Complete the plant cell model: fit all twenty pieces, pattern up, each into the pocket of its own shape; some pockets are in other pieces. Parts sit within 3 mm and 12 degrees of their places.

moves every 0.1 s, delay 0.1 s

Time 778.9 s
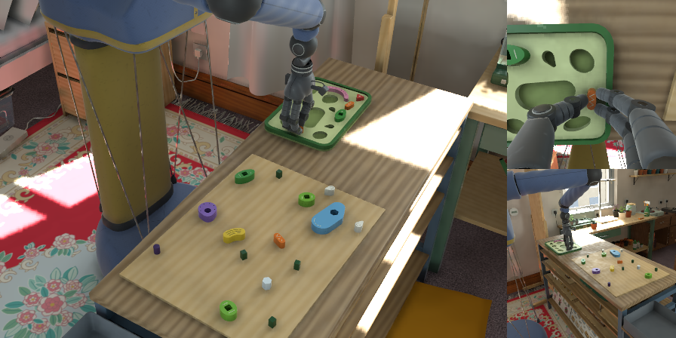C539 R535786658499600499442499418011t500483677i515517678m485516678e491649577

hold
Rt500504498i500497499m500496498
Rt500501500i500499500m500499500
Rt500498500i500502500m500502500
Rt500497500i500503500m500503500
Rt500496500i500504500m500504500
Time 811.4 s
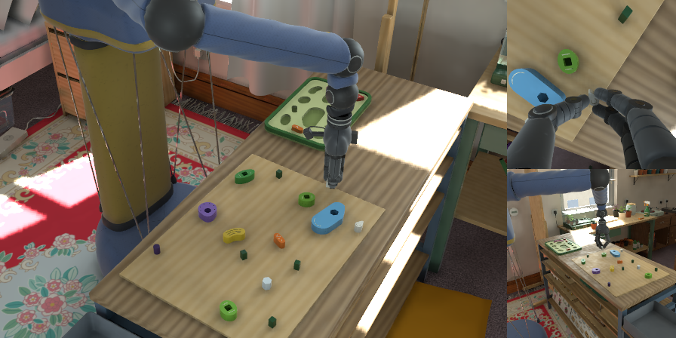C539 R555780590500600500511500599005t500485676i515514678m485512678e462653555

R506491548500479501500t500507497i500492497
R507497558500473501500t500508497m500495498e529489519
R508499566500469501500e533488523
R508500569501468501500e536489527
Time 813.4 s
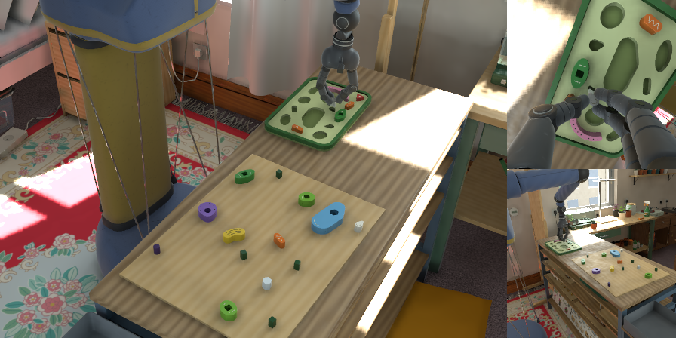C539 R565781688496600499401496516005t500486676i515514678m485512678e515646609

R500501501
hold
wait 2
R499502501
R499504501
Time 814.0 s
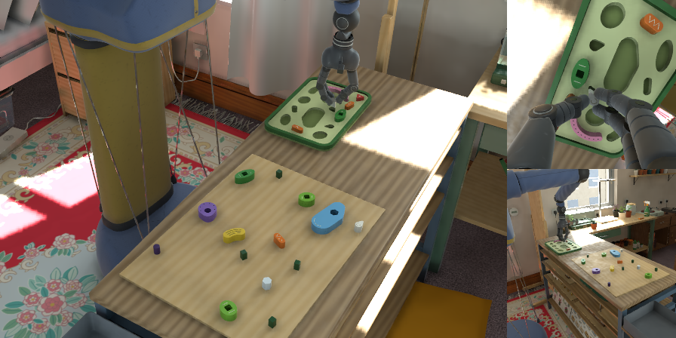C539 R565781688496600499401497516005t500486676i515514678m485512678e515646608

R500506501500501500500
R500507501500502500500
R500507501
R500506501499501500500
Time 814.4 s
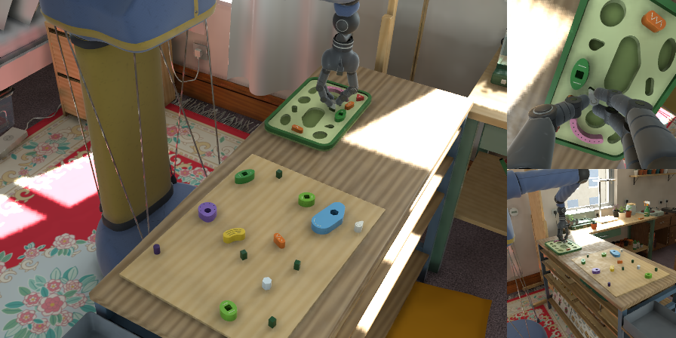C539 R565783688496600499402497517005t500486676i515514678m485512678e515648608

R499506501
R499507501
R500507501
R500506501
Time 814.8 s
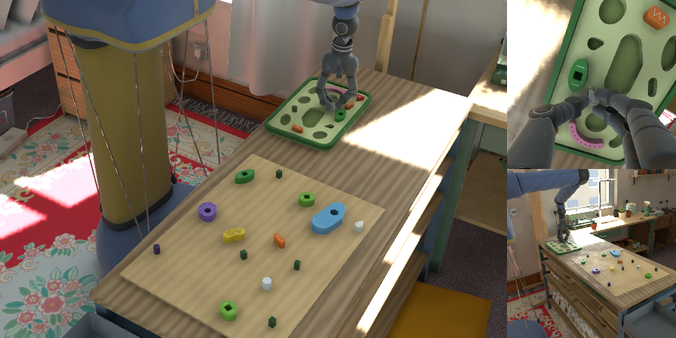C539 R565786688496600499402496518005t500486676i515514678m485512678e516650609

hold
R500503501
hold
hold
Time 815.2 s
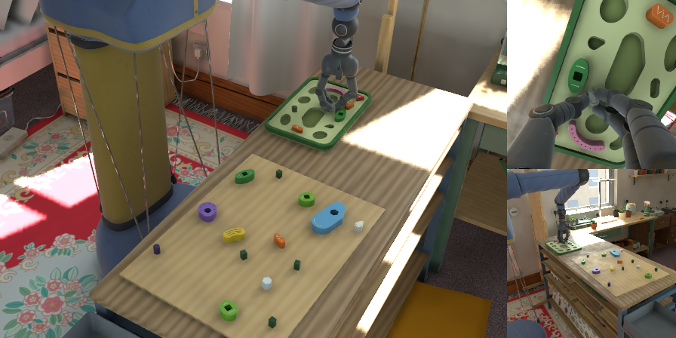C539 R565787688497600499402497518004t500486676i515514678m485512678e516651609

R500501501
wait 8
Rt500503499i500495498m500497499
R500502501t500500499i500499500m500499500
R500503501t500498500i500501500m500502500
Rt500497500i500503500m500503500
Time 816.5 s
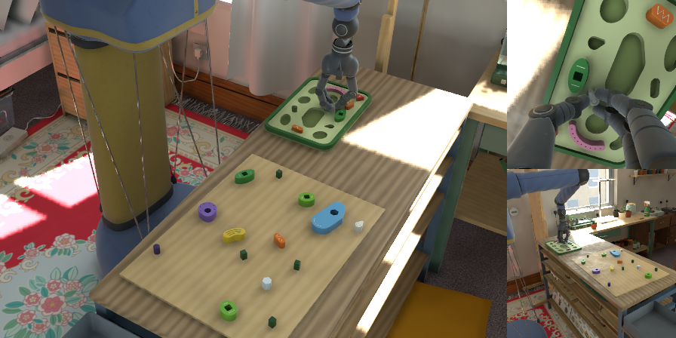C539 R565787688496600499402497518005t500486676i515514678m485513678e516651609

Rt500496501i500504500m500504500
Rt500490501i500509500m500509500
Rt500479501i500519499m500520500
Rt500468501i500528499m500524500
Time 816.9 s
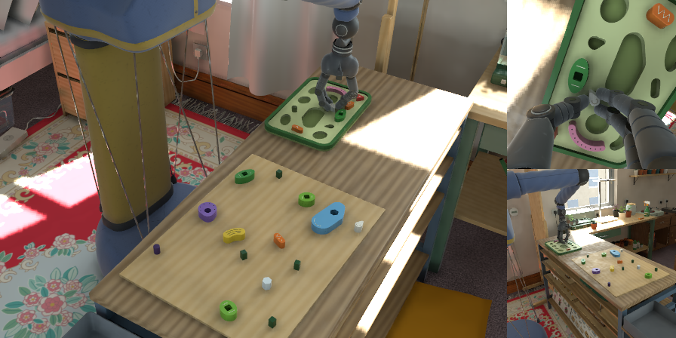C539 R565787688496600499402497518011t500484675i515518678m485517678e516651609

Rt500465500i500522499m500522500
Rt500468499i500511500m500512500
R503502502t500469500i500502500
R504502503500500500500t500473501i500499501
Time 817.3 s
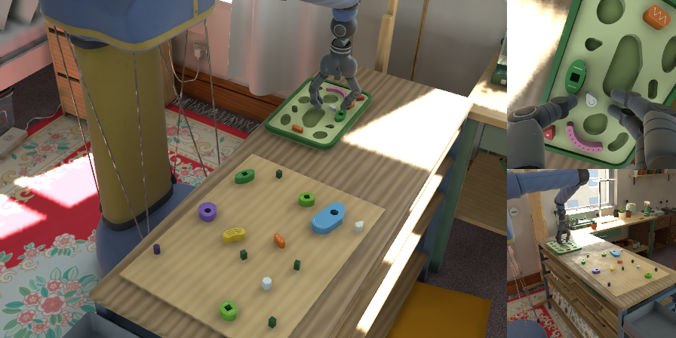C539 R564787687497600499402497519057t500463674i515543677m485541678e516651609

Rt500476502
R504502503t500478502
R504497502t500479502i500499500
R502490503t500490501
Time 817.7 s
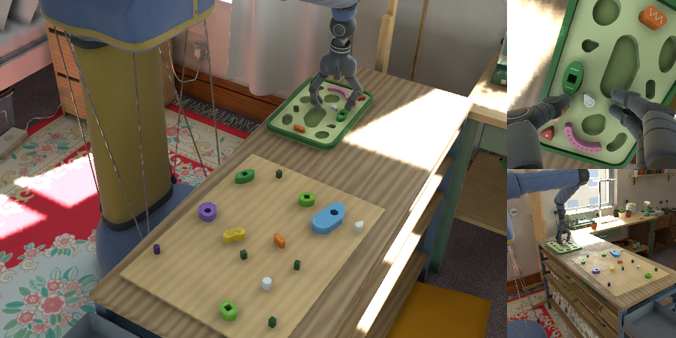C539 R564787687497600498402498519075t500445675i515543678m485542678e516651609

R499482496500502500500t500512502
R497479485500506500500t500519501
R495483474500513500500t500519500
R495489465500523501500
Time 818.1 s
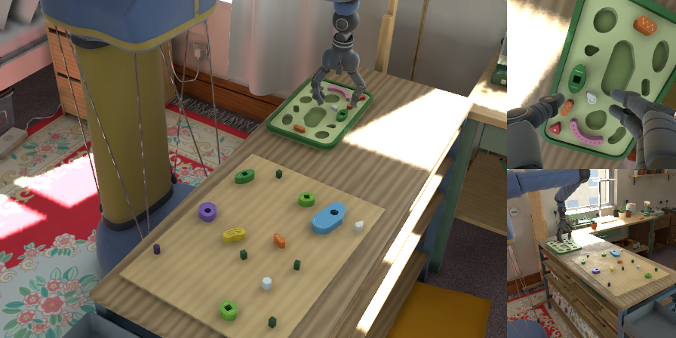C539 R565780685497600499403497523074t500446677i515542678m485542678e514647606

R495495460500530501500
R496499461500534501500e476504467
R495501463500535501500e476505469
R495501465500535501500e476504471
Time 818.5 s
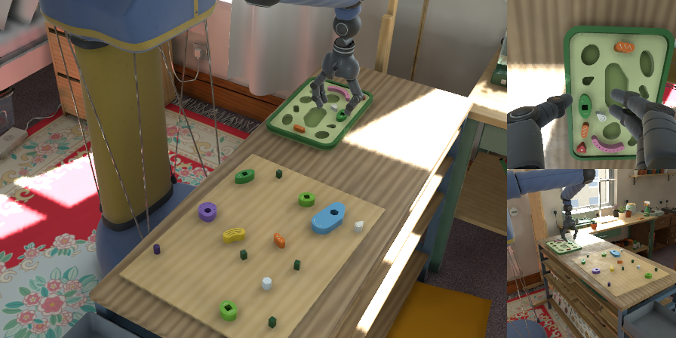C539 R563777669496600501420497560064t500456676i515542678m485542678e505648592

R495501465500534500500
R496501464499534500500
R496501464499534501500
R496501465499534501500
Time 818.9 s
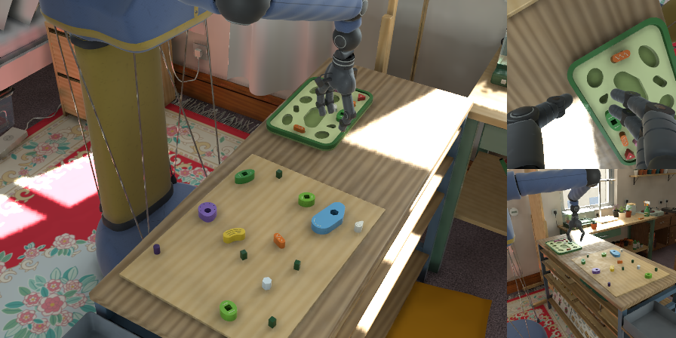C539 R562777653497600503460496592064t500456676i515542678m485542678e494652579

R496501464499535501500e478492481
R495500464499535500500e479482484
R496499464499534500500e477489482
R495500464500534501500e476500481
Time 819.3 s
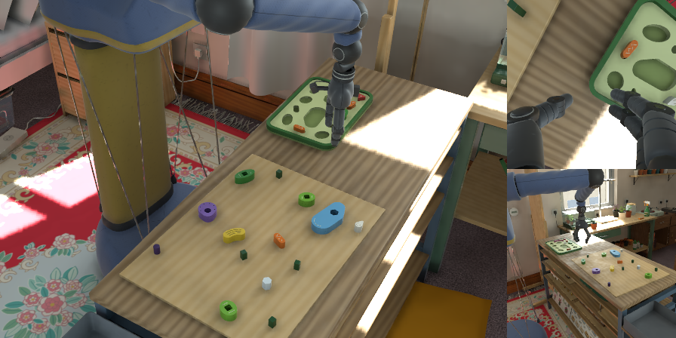C539 R560777637497600504511497599064t500456676i515542678m485542678e485651571

R495501464500535501500
R495501464499535501500
R495501464499535500500
R496500464499535500500e478500486
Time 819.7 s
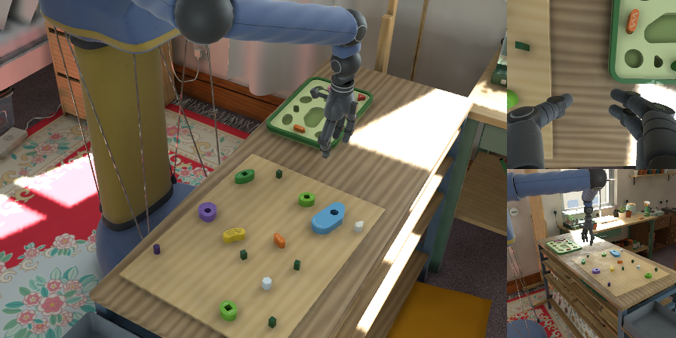C539 R558777621498600505559498581064t500456676i515542678m485542678e475654563

R495500464498535501500e483486490
R496500464498535501500e486488492
R496499465499534500500e482495490
R495502464499534500500
